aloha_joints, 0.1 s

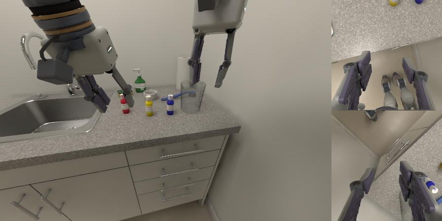R joints 166 26 58 76 -39 -106 87, 370 -173 233, 0 0 -100, 72 69 0, 46. L joints 155 27 77 98 -60 -80 56, 396 51 179, 33 -15 -93, -23 -97 8, 57. Torso joints 416. Camera 124 -19 297, 85 -18 -50, -21 -98 0
[2.708, 0.465, 1.352, 1.704, -1.039, -1.403, 0.986, 0.48, 2.898, 0.449, 1.015, 1.318, -0.682, -1.843, 1.520, 0.38, 0.416]

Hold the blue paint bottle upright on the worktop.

[2.631, 0.482, 1.302, 1.887, -1.376, -1.036, 1.058, 0.48, 2.846, 0.401, 0.922, 1.241, -0.691, -1.773, 1.736, 0.38, 0.415]
